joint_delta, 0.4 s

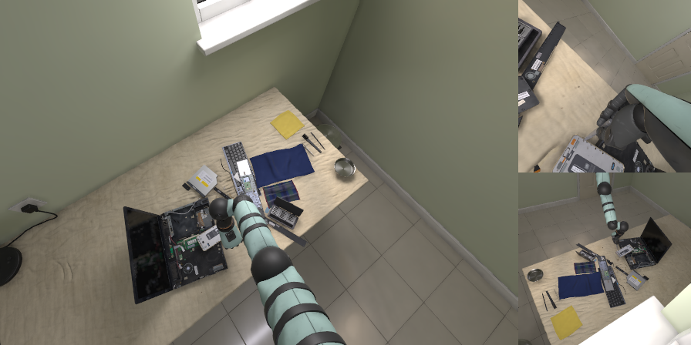R joints 12 28 35 -69 -84 -125, 381 12 862, 24 18 -96, -97 6 -23, 0, tips 15 39 123, 21 53 125, 5 51 124, -12 43 55, -28 40 51. Torso joints 596. Base. Camera 246 -34 1776, 30 -22 -93, -59 -81 0

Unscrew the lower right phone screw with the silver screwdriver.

R503510496449497549500t501509498i499491497m500499500r500499501l500500500 B500500500
